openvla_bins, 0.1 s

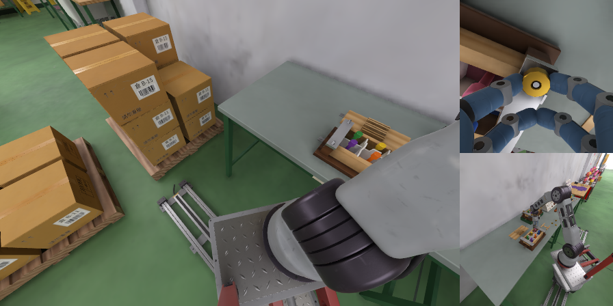R 649 28 490, -4 65 76, 95 26 -17, 20, tips 19 -18 146, 18 18 146, -18 5 142, -18 -6 142. Base. Camera 519, 0 -56 -83

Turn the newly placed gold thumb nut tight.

126 126 129 128 153 165 10 128 128 128 128 128 128 128 128 128 128 128 128 128 128 128
